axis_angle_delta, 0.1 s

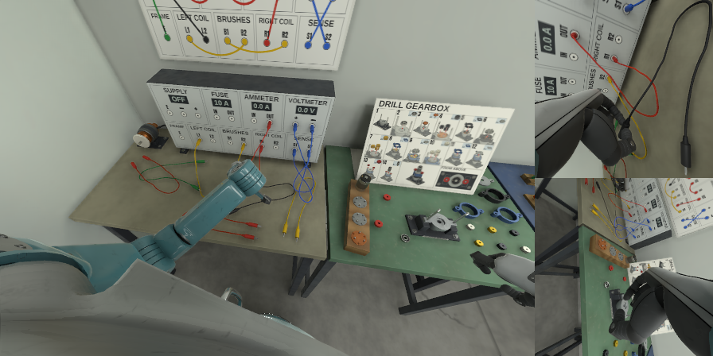R 376 -371 163, 30 -25 -92, 66 75 0, 11, tips 18 28 106, 17 66 108, 6 43 74. L 451 297 78, -14 51 -85, -96 -28 -1, 2, tips 18 -34 107, 19 -57 108, 6 -45 63. Base. Head 21 51. Camera 110 28 617, 59 23 -77, 36 -93 0

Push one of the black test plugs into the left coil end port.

right position: 0.0 0.0 0.0; gripper: 1.1; thumb: 0.0 0.0 0.0; index: 0.0 0.0 -0.1; middle: 0.0 0.0 0.0
left position: 0.8 0.7 0.4; rotation: -0.09 -0.03 -1.00 5.1; gripper: 0.0; thumb: 0.1 -0.7 -0.3; index: 0.2 0.6 -0.3; middle: 0.0 0.0 0.0
base: 0.0 0.0 0.0
